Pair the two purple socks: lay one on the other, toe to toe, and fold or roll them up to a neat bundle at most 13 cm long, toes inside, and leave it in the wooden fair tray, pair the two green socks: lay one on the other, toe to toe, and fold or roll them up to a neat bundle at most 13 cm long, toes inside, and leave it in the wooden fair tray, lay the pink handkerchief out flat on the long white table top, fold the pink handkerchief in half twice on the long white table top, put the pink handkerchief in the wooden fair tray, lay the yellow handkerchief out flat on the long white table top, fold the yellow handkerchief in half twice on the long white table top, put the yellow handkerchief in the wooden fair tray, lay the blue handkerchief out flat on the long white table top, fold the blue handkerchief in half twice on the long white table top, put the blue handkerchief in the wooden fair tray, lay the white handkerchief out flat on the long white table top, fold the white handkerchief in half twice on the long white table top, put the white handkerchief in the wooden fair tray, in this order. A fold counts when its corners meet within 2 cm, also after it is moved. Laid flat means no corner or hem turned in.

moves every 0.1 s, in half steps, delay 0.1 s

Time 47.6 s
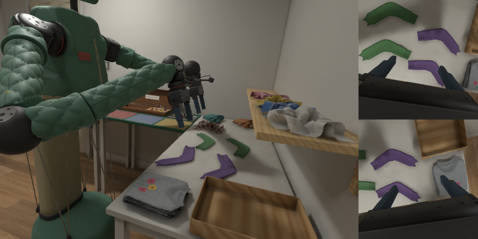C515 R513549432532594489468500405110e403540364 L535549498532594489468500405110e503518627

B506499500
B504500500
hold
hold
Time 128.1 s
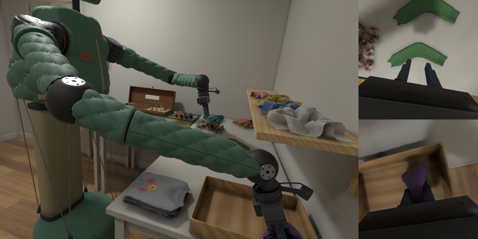C515 R579603356541590486468500405028e433521373 L550566544525597492468500405036e484515664

hold
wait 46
R497496500500500500509
hold
hold
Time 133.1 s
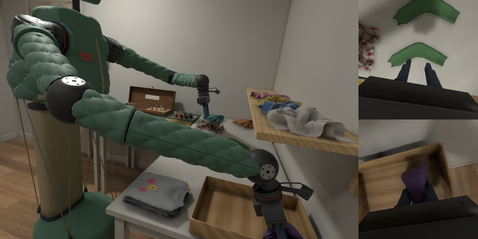C515 R579603356541590486468500405037e433521373 L550566544525597492468500405036e484515664

hold
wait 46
R497496500501500498508
hold
hold
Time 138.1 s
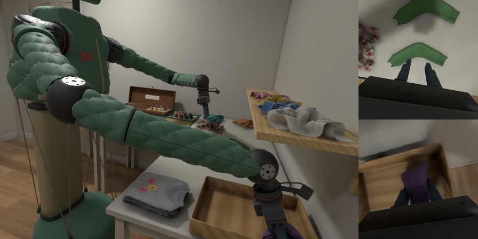C515 R579603356542590487468501405048e433521373 L550566544525597492468500405036e484515664

hold
R496498499500500500509
hold
R497496500500500500510
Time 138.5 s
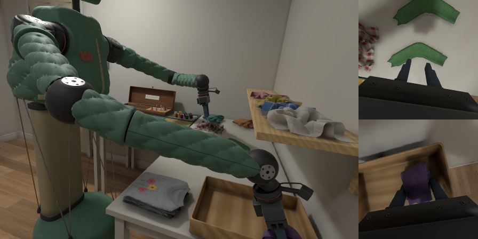C515 R579604356542590487468501405057e432521373 L550566544525597492468500405036e484515664

hold
R497496500
hold
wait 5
R490478502498500493500
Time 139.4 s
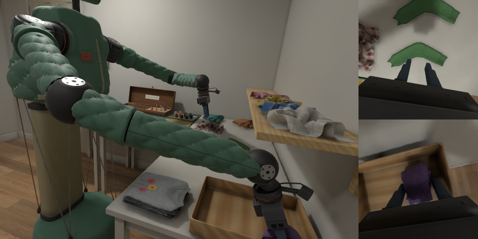C515 R579603356542590487468501405067e433521373 L550566544525597492468500405036e484515664

R483460505494500488500
R475454506493500484500
R474460510495500483500
R470468512496500486500
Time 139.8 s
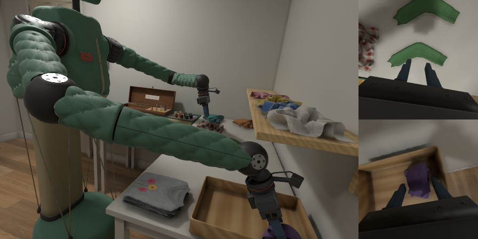C515 R575596358551585483468500405067e423519364 L550566544525597492468500405036e484515664

R467472515496500489500
R464476520496500489500
R461476523498500490500
R458476523498500490500
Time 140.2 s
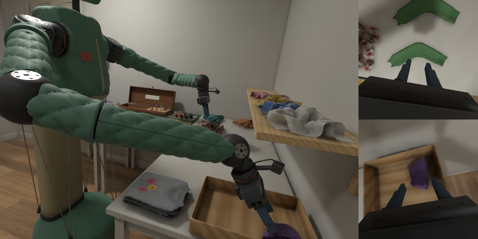C515 R569591361556580480468499405067e416519359 L550566544525597492468500405036e484515664

R459476526498500490500
R458480530498500490500
R457482534498500493500
R457482537499500494500e478502490
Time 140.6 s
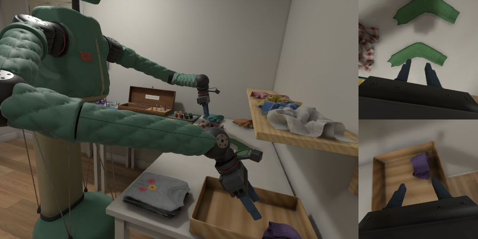C515 R560587368562576478468499405067e404519352 L550566544525597492468500405036e484515664

R459484539e483500492
R471490526500500497500
hold
hold
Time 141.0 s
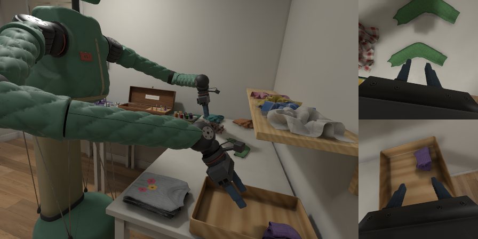C515 R554585373564574478468500405067e399519350 L550566544525597492468500405036e484515664

hold
hold
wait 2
R499496502
hold
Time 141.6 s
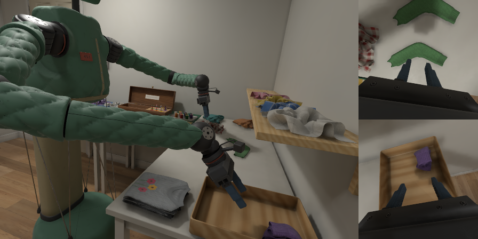C515 R554585373564574478468500405067e399519350 L550566544525597492468500405036e484515664

hold
hold
R490492541502502504493 L503500505500496500500
R483488579502502507488 L511504509500492503497
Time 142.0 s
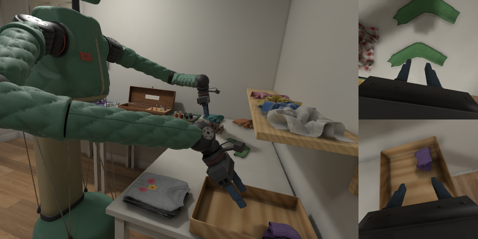C515 R554585376563575479467500406067e400519350 L550566544525597492469500405036e484515664

R484488600502504510500 L514506511500490503500
R486490597502504510492e544508525 L516508513500490503500
R489492596502504510500e549506529 L517508511502490501500
R491492593504504508494e549510532 L517508508502492501500
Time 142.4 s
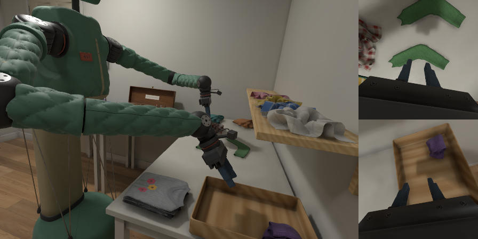C515 R551583396557579478465500406048e406521354 L554569546523597494476500403033e484516663

R496494592505504509500 L517508508500492503500
R497496593505504509494 L518510509500490503500
R502494589502504510500 L520508511499490502497
R507496590502504510494 L521510509500490500500
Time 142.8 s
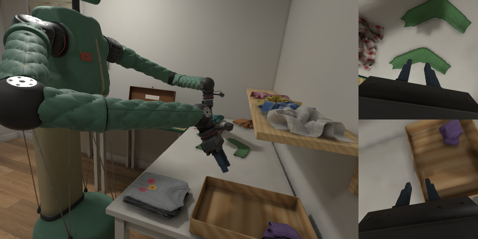C515 R551583416551583479462500408036e416523361 L558571548522598496483500402033e485517662

R512496587504504508500e565510553 L521510509502490501500
R516498585504504508500 L522512508500490503500
R522498584504504508500 L522510508500490503500
R525502587505504507500 L522512508500488503500
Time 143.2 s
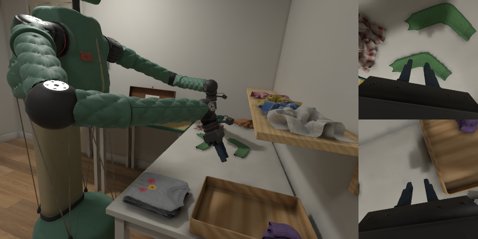C515 R555583434545587480459500409030e428525371 L564574550520598498490500401030e486518660

R529502585503504505500 L522512508500488503500
R531504586503504505500 L524512509500488503500
R535506587502504504500 L527512509500488503500
R536508586502504504500e567508585 L528514510502486501500
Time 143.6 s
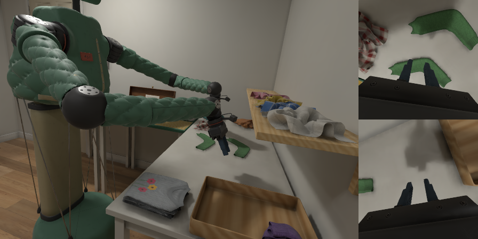C515 R562584452541589480456500410030e440528385 L569578552517598499499499400030e487520657

R537510584503504505500 L528516507502486501500
R537510584503504505500 L529516505500488503500
R539510583503506505500 L532516505499488502500
R540510581503506505500 L533518506499488502500
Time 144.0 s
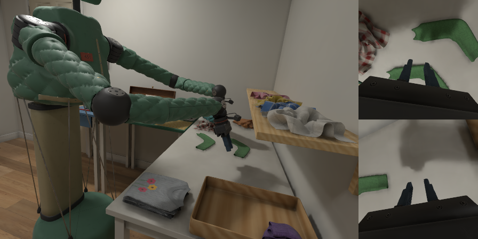C515 R571587470536591481453500412030e452529402 L576582554516599501508500400030e489522654

R538510574503504505500 L532520505500488503500
R539512575503504505500 L536520503500486503500
R541514567503504505500 L539522503500484503500
R544516564503500505500 L540526501500484503500
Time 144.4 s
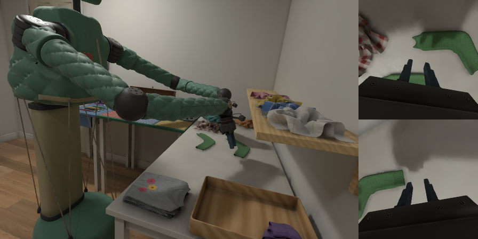C515 R580591486531593482450500413030e461529420 L584587555513599502518500402030e492524648

R546520560505500507500 L542530498499484504500
R546520555505500507500 L544530497499484504500
R526510531 L527518499
R508500512
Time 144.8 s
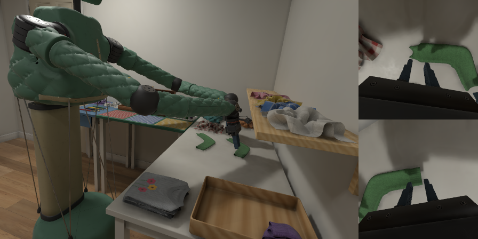C515 R589595496527595484450500413030e466528435 L592594555509600503528500404030e494526642

hold
hold
hold
hold
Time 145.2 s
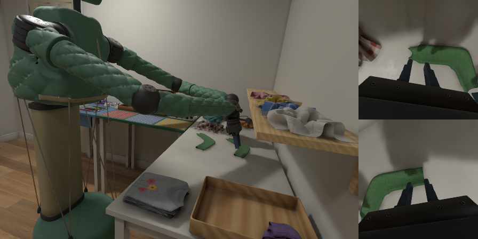C515 R589595497527595485451500413030e467528437 L592594555510599503528500404030e495527641

R498500499 L500498500
R500498497
L498496499
hold
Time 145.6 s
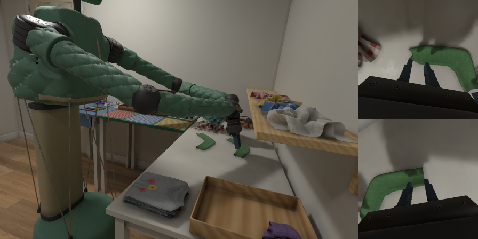C515 R590595497527595485451500413030e467528438 L593594555510599503528500404030e495527640

R496496499
hold
R501504498502500504500 L503502500500496500500
R507514498504502508500 L510516503499490502500
R511520499507502511500 L513526503497484503500
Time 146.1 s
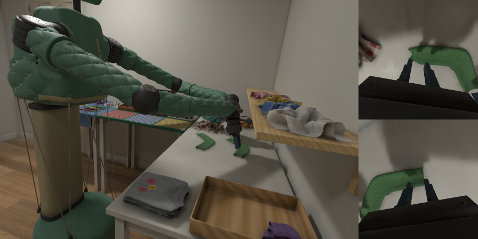C515 R590596496525596485450500413030e468527440 L594595555509600503530500405030e495527639

R508522499508502512500 L510528503499482504500
R505520497508502512500 L506524499500486503500
R501518498505502509500 L501522498499494502500
R500516497504500508500 L498518499499498502500
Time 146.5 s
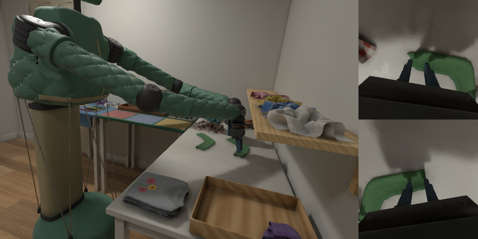C515 R593601496517598490449500414030e469527446 L596601556506600503539500408030e496530636

R498514499504500508500 L496516499
R497510497505500507500 L496510499
L497504500
R496498499
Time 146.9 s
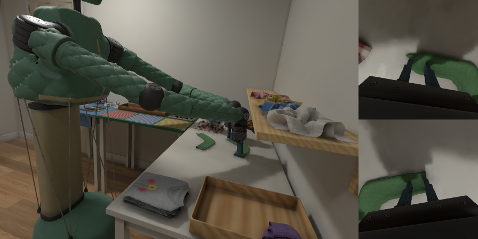C515 R593605496511599493449500414030e470527452 L596605556506600502540500408030e495531635

hold
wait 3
L497494497
hold
hold
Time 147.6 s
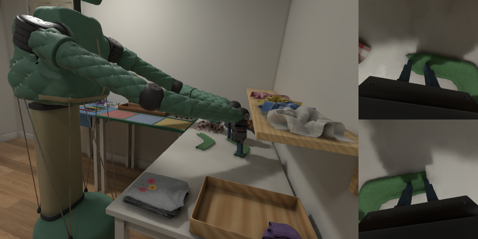C515 R593605496511599493449500414030e470527453 L596605556506600502540500408030e495531635

hold
R496496499
R496498499 L498500499
R496500499 L498502499
R497502497 L497502500
R497504497 L497502500
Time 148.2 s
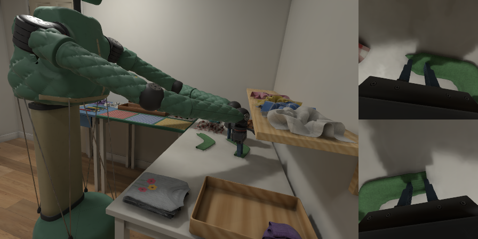C515 R593606496511599493449500414030e470527453 L596606556506600502540500408030e495532635

L498502499
R494502498 L498504499
L498504499
hold
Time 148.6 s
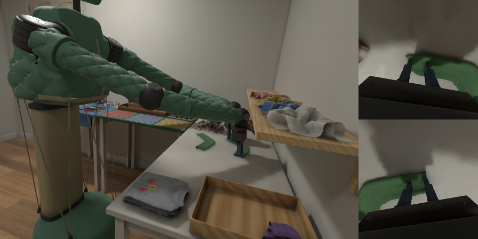C515 R593606496511599493449500414030e470527454 L596606556506600502540500408030e495532634

hold
R496502499500500500494 L500504497500500500494
R499502502 L501502496
R499502504500500500490 L501502493500500500490
R498502506 L501502493
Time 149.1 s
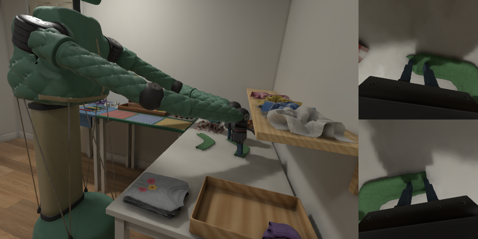C515 R594606497511599493449500414021e470526456 L596606555505600502540499408020e496532634

R496502505500500500493 L501502493502500501494
R498500506 L501500493
R497502503500500500496 L499500494500500500496
R496502505 L499502494
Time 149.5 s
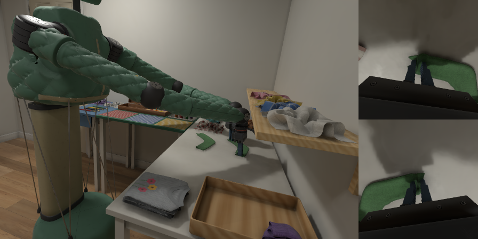C515 R594606498511599493450499414009e471526458 L597606554505600502540500408010e496532632

R495500503501502498497 L498502496501500498497
hold
R496500499 L497502497500500500495
L497502497
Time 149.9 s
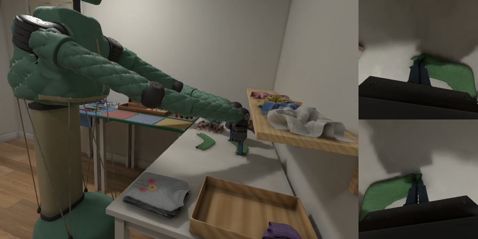C515 R595606498511599493449500414004e471526458 L597606554505600502540500408003e497532632

R496502502 L497502497
hold
hold
R494500498
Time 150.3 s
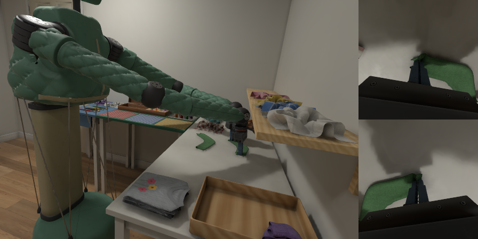C515 R595606499511599493449500414004e471525459 L597606553505600502540500408002e497532631

hold
R494502498
R494502498500500500500
hold
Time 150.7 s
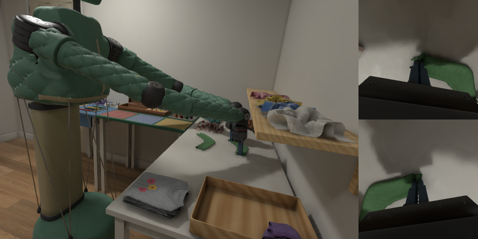C515 R595606499511599493449500414004e471525458 L597606553505600502540500408002e497532631

hold
L497504497
hold
L497502497
hold
hold
hold
R494500498
hold
R494502498
hold
hold
hold
hold
hold
hold
hold
L497504497
hold
L497502497
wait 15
L496504499
hold
L497502497
hold
hold
hold
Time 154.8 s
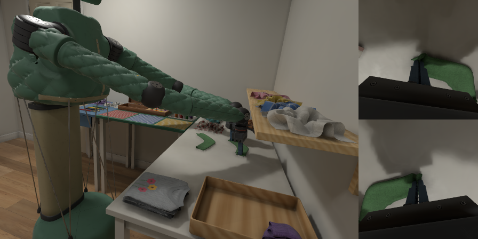C515 R595606499511599493449500414004e471525459 L597606553505600502540500408002e497532631

R494500498
hold
R494502498
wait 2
R492492501497500495500 L492494501501500498500
R486484502494500488500 L485482503
R480476502494500485500 L481474505501502498500
R475470506496500486500 L477466507501502498500
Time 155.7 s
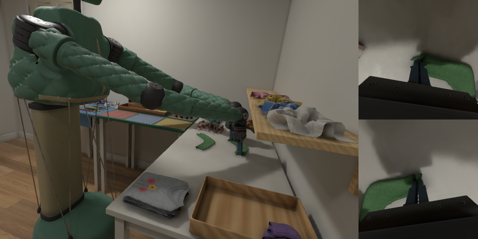C515 R594605499516598490449500414004e469528450 L596605554506600502540500408002e496531634

R468466510499500492500 L471466507500502497500
R464466512502500494500 L467468509495502496500
R460466511505500497500 L462468513494504498500
R457468512507502498500 L456468513493504499500
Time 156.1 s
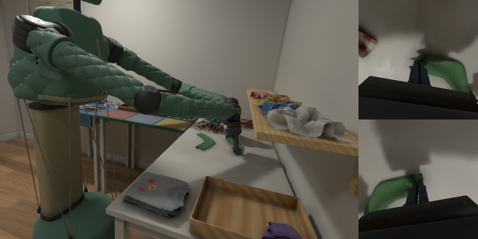C515 R588599501523597489449502414004e467529441 L591599555508600502539498408002e493529640

R454472512507502498500 L452470515494504498500
R450478514507500498500 L449476515494502498500
R443482516509500502500 L446482516493502499500
R441488516512500504500 L446486516491502498500
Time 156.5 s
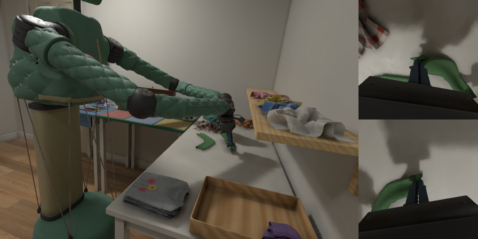C515 R579594504525597493449507415004e464531431 L582594559510599497536494407002e488527651

R435492517515498507500 L441492516491500498500
R432492517515498507500 L439492515490500500500
R433492516515498507500 L439492515490502500500
R436496515516498505500 L443494516490502497500
